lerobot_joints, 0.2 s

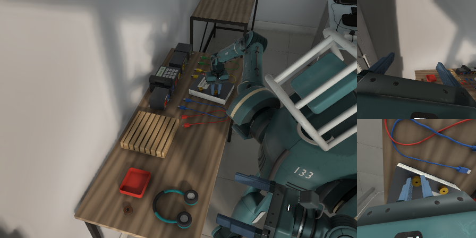R joints 69 135 -133 71 -44 46 -159, -161 -683 65, 1 0 -100, 93 -36 0, 22. L joints 75 50 -27 138 -104 57 26, 367 68 557, 57 -82 -7, -82 -55 -17, 110. Torso joints 412. Base. Camera 614 296 1112, -34 -61 -71, -86 50 -2
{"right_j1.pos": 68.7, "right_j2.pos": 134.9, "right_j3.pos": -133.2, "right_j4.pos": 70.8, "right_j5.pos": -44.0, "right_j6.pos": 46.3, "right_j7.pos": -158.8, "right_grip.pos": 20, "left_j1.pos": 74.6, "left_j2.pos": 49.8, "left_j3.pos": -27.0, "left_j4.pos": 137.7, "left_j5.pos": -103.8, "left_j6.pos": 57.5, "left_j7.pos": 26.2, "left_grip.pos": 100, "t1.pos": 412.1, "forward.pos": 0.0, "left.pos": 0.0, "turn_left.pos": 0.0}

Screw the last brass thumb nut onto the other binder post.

{"right_j1.pos": 67.9, "right_j2.pos": 134.4, "right_j3.pos": -133.5, "right_j4.pos": 71.4, "right_j5.pos": -43.0, "right_j6.pos": 45.3, "right_j7.pos": -154.8, "right_grip.pos": 0, "left_j1.pos": 74.9, "left_j2.pos": 49.6, "left_j3.pos": -27.2, "left_j4.pos": 137.6, "left_j5.pos": -103.9, "left_j6.pos": 57.6, "left_j7.pos": 26.2, "left_grip.pos": 100, "t1.pos": 411.7, "forward.pos": 0.0, "left.pos": -0.1, "turn_left.pos": 0.0}
